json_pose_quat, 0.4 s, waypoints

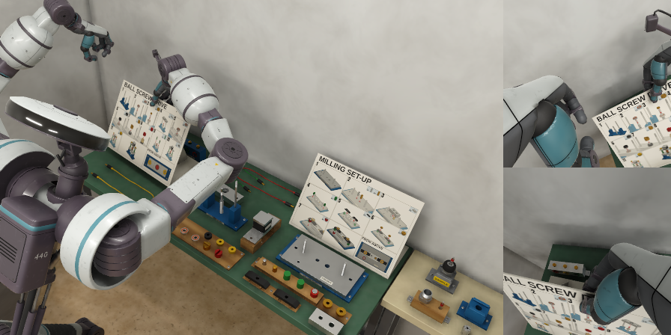R 765 313 1100, -36 55 -75, 86 -11 -49, 0, tips 21 51 152, 29 67 154, 4 68 154. L 667 494 1275, 0 0 -100, -100 0 0, 13, tips 24 -35 133, 26 -81 135, 8 -54 93. Base. Camera -432 -896 2150, 66 40 -63, 56 -83 6
{"right": {"position": [0.765, 0.313, 1.100], "rotation": [0.352, -0.744, -0.568, -0.026], "gripper": 0.000, "thumb": [0.021, 0.051, 0.152], "index": [0.029, 0.067, 0.154], "middle": [0.004, 0.068, 0.154]}, "left": {"position": [0.667, 0.494, 1.275], "rotation": [0.000, 0.707, -0.707, 0.000], "gripper": 0.013, "thumb": [0.024, -0.035, 0.133], "index": [0.026, -0.081, 0.135], "middle": [0.008, -0.054, 0.093]}, "base": [0.000, 0.000, 0.000]}

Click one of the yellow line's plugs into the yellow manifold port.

{"right": {"position": [0.736, 0.291, 1.206], "rotation": [0.354, -0.749, -0.560, -0.027], "thumb": [0.027, 0.092, 0.129], "index": [0.029, 0.039, 0.139], "middle": [0.007, 0.051, 0.145]}, "left": {"position": [0.666, 0.494, 1.275], "index": [0.026, -0.082, 0.134]}}
